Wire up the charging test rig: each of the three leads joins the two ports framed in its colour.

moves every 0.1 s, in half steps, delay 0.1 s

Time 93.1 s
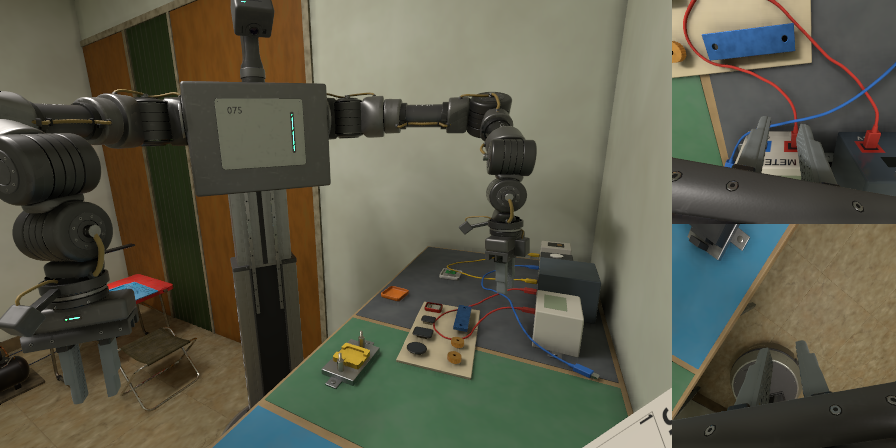C513 R418576343502600492405500470027e364486368 L590584419505600496572500569030e598485470

L491496372500514492500
L525496374501514488500e434502386
L567500391500514485500e437504406
L594508414498512483500e442512428
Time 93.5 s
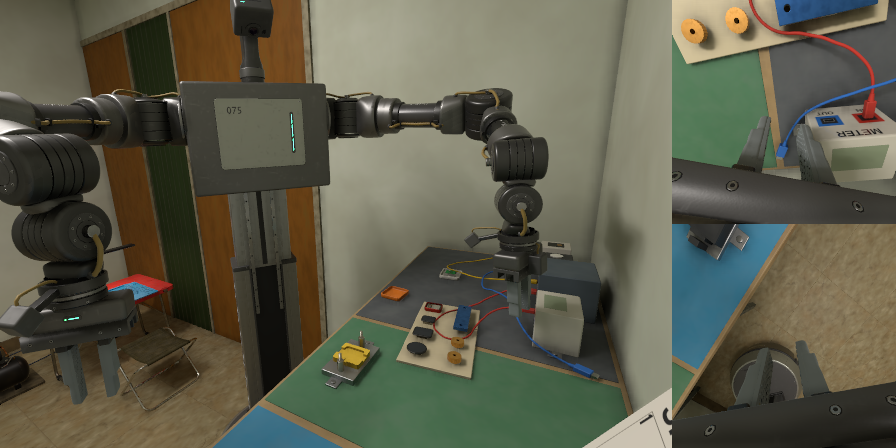C513 R418576343502600492405500470027e364486368 L588584396509599495578495563030e588486453

L592530445498510485500
L570550466497506487500
L543558486
L522546495
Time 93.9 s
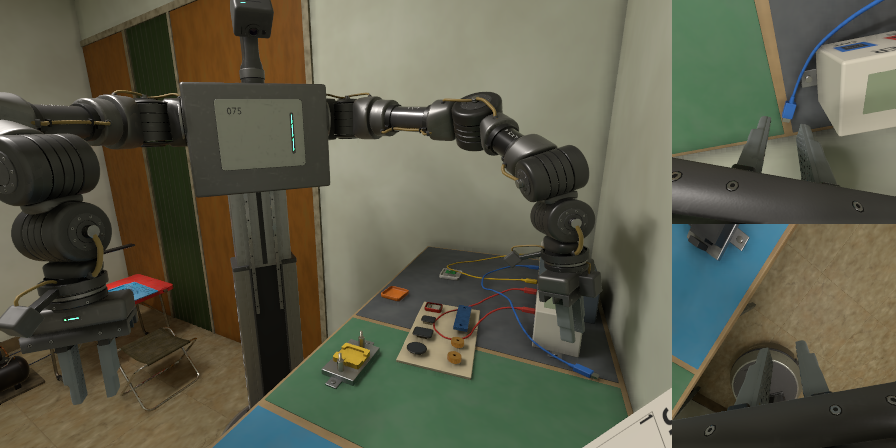C513 R418576343502600492405500470027e363486368 L605591382519598494581488557030e575495438

L510526502
hold
L501500502
L502500500500502500500
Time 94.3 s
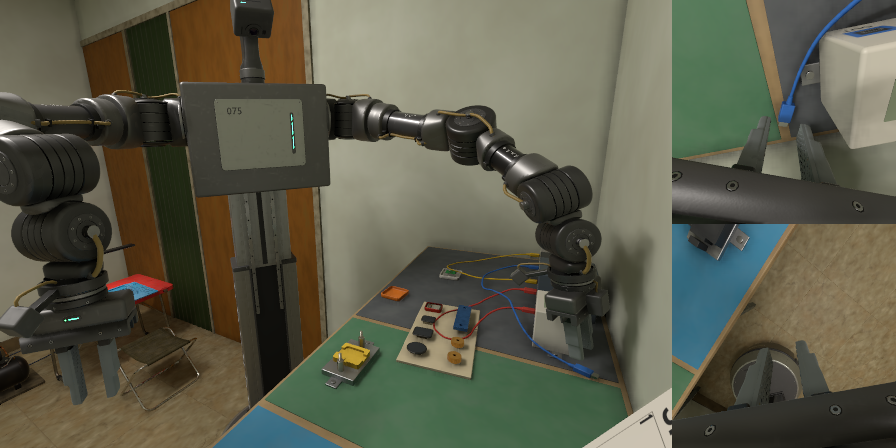C513 R418576343502600492405500470027e363486368 L607595382520598493581488557030e574498438

hold
hold
hold
L502512500500500500496
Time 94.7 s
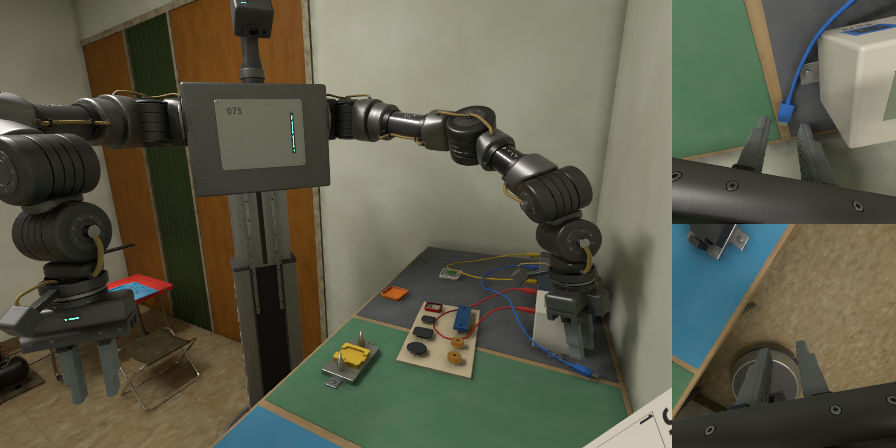C513 R418576343502600492405500470027e363486368 L607595382520598493582488557030e574498438

L504524501
L506540500
L508544500
L506538500
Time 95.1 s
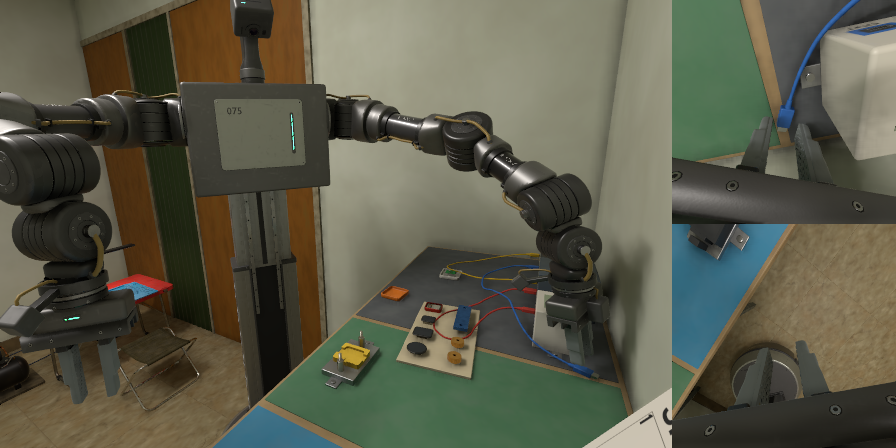C513 R418576343502600492405500470027e363486368 L608601382519598493582488557026e569505435

L504522501
L502510500
hold
hold
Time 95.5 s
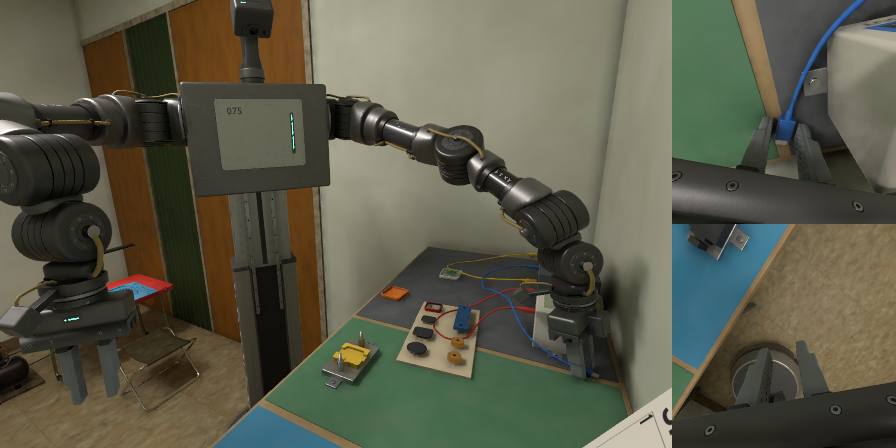C513 R418576343502600492405500470027e363486368 L609605382519598493582488557026e567509434

hold
L500502500500500500474
hold
hold
hold
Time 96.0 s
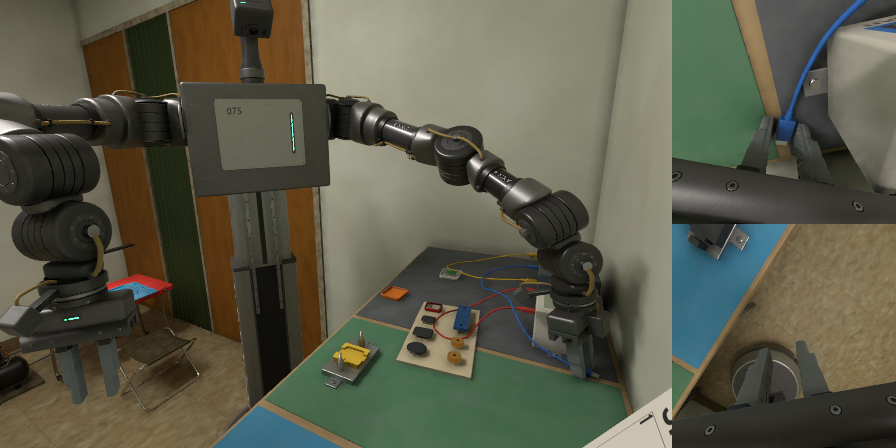C513 R418576343502600492405500470027e363486368 L608605382519598493582488557017e567509435

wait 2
L500498500
L500486502
L498470501
L493444504500500502500
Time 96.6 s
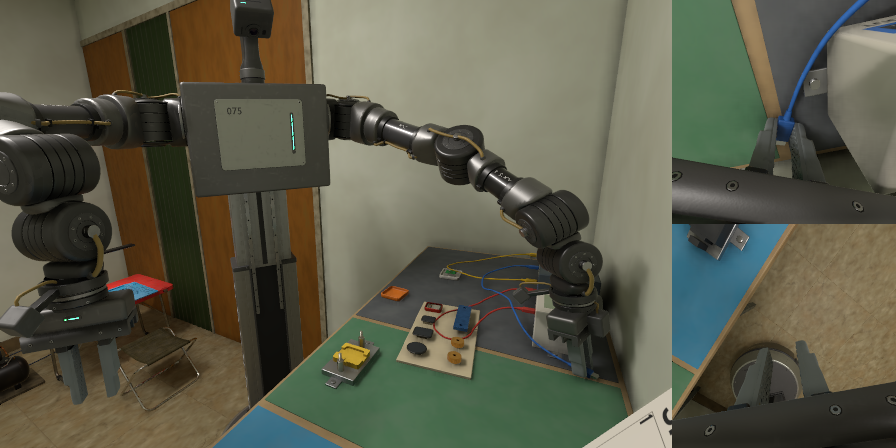C513 R418576343502600492405500470027e363486368 L608605382520598493582488557016e568507435

L485424509497500503500
L473414516497500505500e563416545
L457422524496498507500
L433438539496498509500
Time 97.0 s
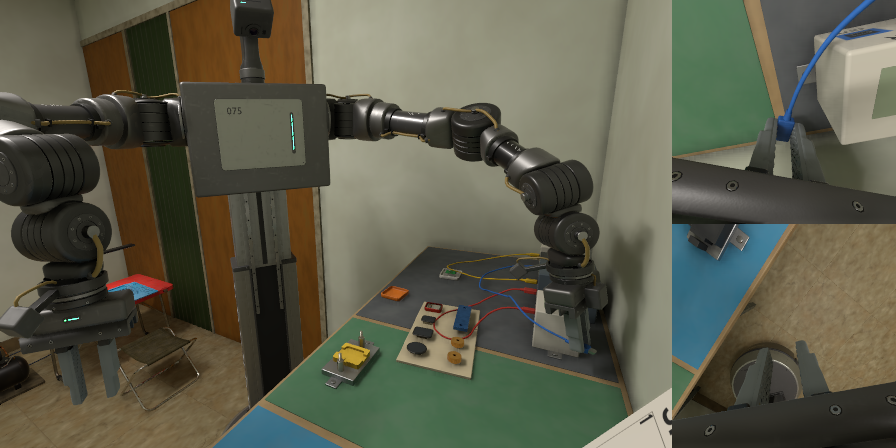C513 R418576343502600492405500470027e364486368 L604589384518598491582490557016e582490444

L413456552496496509500
L402478568496496509500e546478563
L405494581496496509500e541486566
L438510600
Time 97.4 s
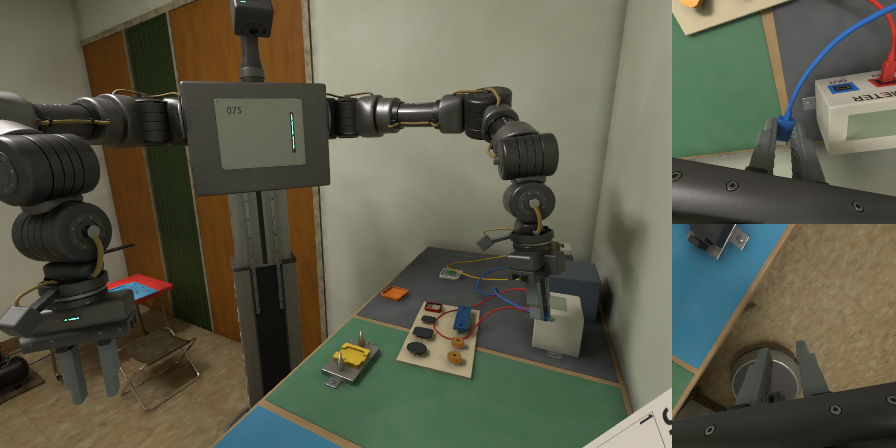C513 R418576343502600492405500470027e363486368 L587581395513598488581497559016e592484458

L477526610499496504500
L517548595502484500500
L542558564505468497500
L550558523510454494500
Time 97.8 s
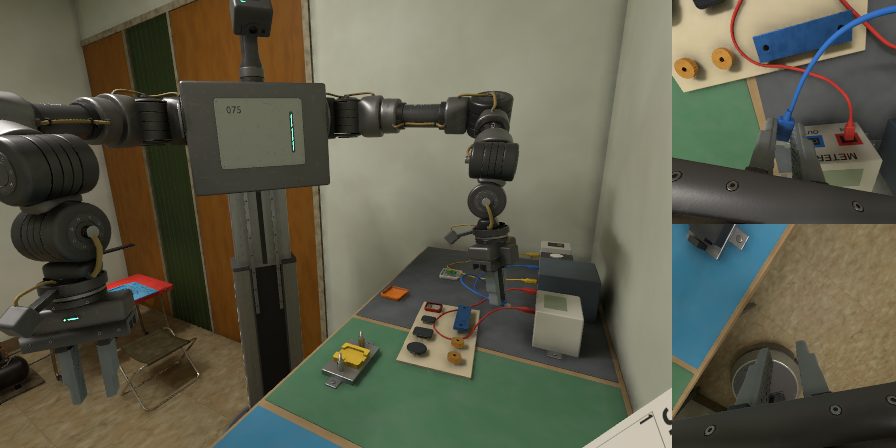C513 R418576343502600492405500470027e364486368 L584587414512599488576499565016e597489470

L545552493510448492500
L534532478508462494500
L527514482503480495500
L517500492
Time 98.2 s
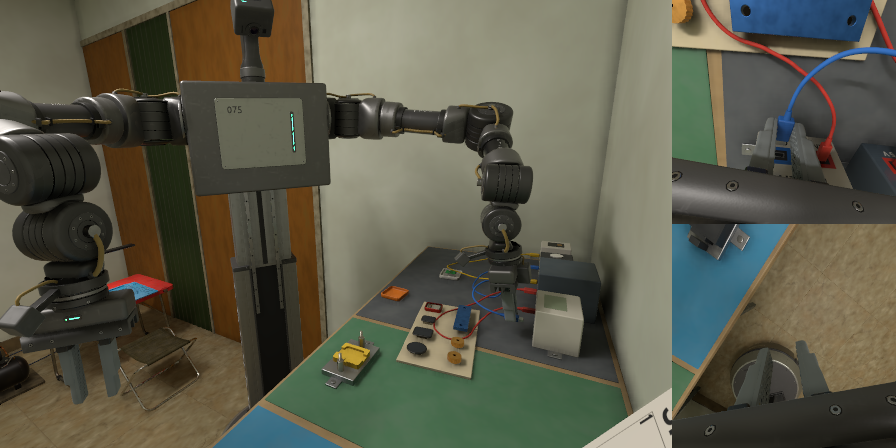C513 R418576342502600492405500470027e364486368 L592596414518598498555492583016e594494464

L506500500
hold
hold
hold
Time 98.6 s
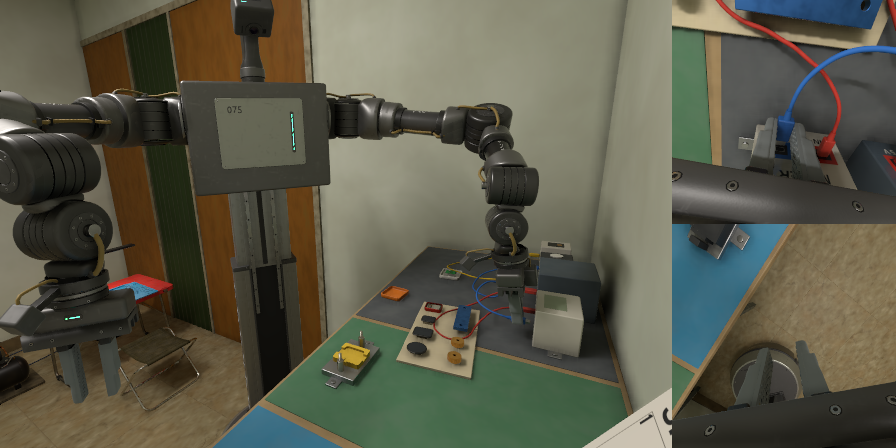C513 R418576343502600492405500470027e364486368 L595596413519598498553491585016e593494463

hold
L502498499
L507498498499500498500
L510498494
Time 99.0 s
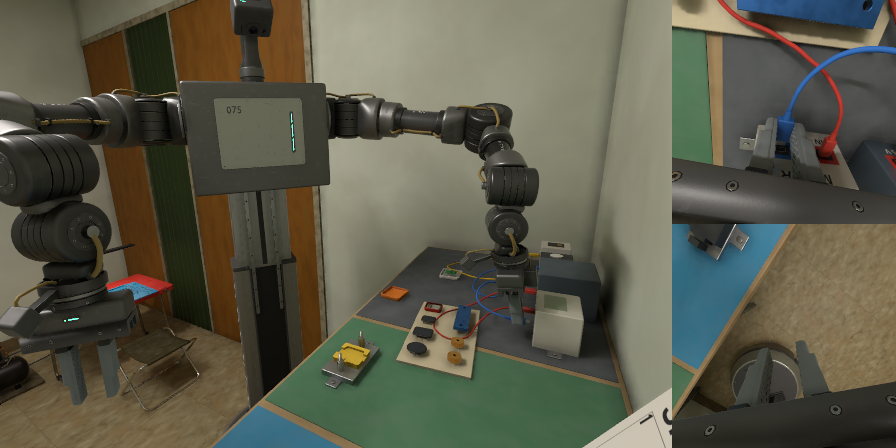C513 R418576343502600492405500470027e364486368 L595596413519598499553491585016e593494463

L510500492
L513500491
L517500490e498494493
L522500485497500497500
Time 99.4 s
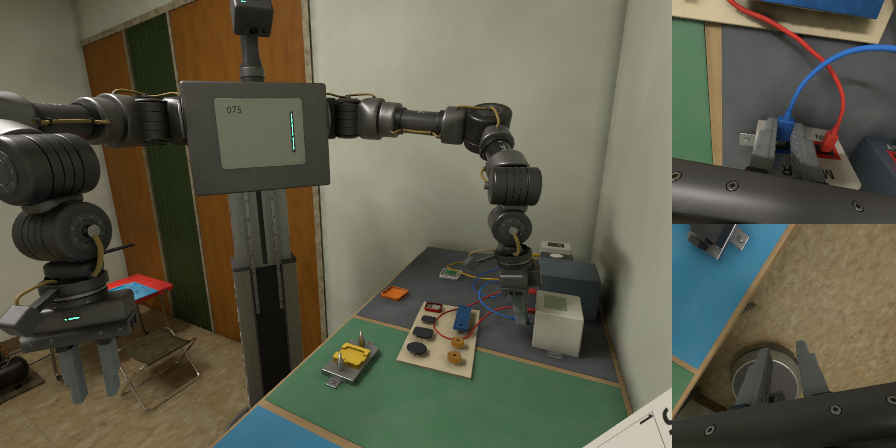C513 R418576343503600492405500470027e364486368 L596596412520598499553491585016e593494462

L525502484495500495500
L523502483
hold
hold
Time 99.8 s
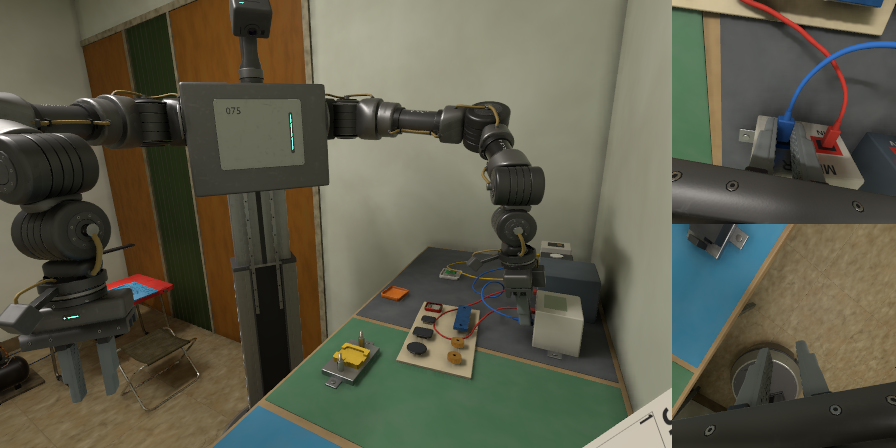C513 R417576343503600492405500470027e363486368 L598596411520598498553491585016e593494461

hold
L506500493499500498500
L500500498498500500500
L498500500
L496500499498502500515
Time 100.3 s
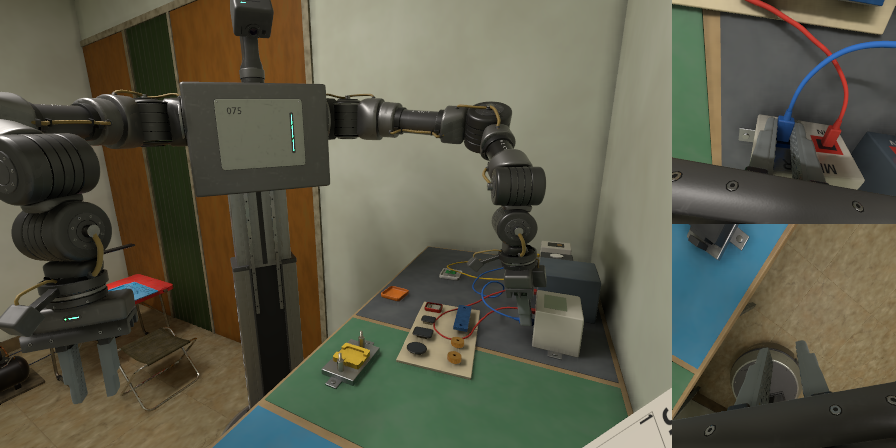C513 R418576343502600492405500470027e363486368 L598596411520598498552491585016e593494461

hold
hold
hold
L500498500
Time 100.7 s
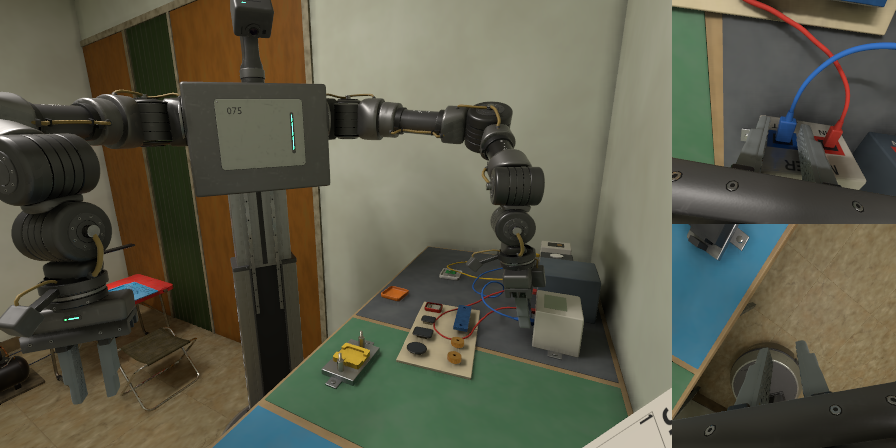C513 R418576343502600492405500470027e363486368 L597596410520598498553491584031e593494461

L502488500
L500472502
L485450511
L468436519500504500540
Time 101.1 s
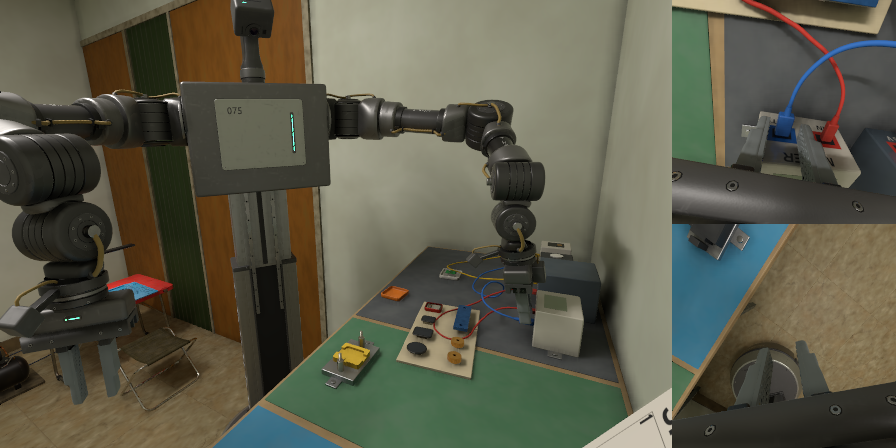C513 R418576343502600492405500470027e363486368 L597593411520598498553491584031e593492462

L447436532500524500540
L432446541502544500540e518460533
L430456540502556500540
L437464538502556500540
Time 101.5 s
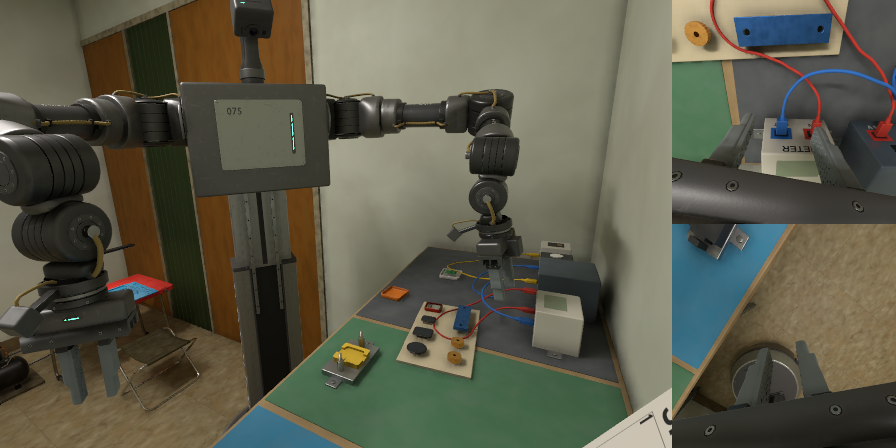C513 R418576343502600492405500470027e363486368 L584579418519598492573491568075e598483470

L454474528500544502535
L469484517500530502500
L483492508
L493498502502504500500
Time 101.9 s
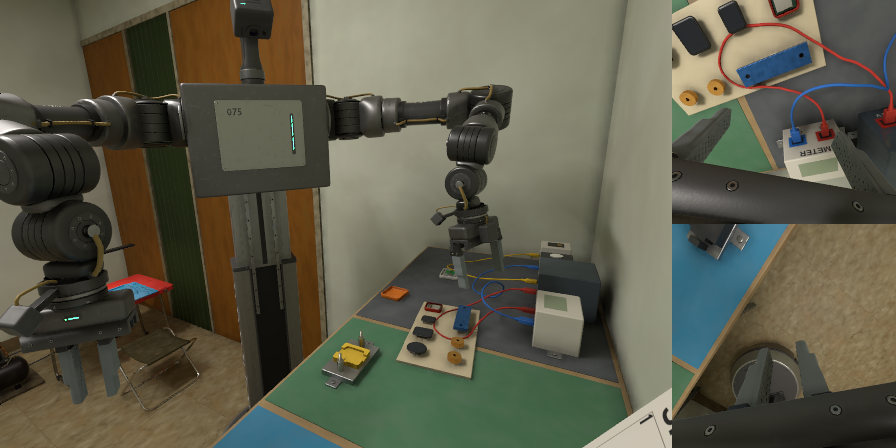C513 R418576343502600492405500470027e363486368 L577575423517598488586491550110e599481474

hold
hold
hold
hold
hold
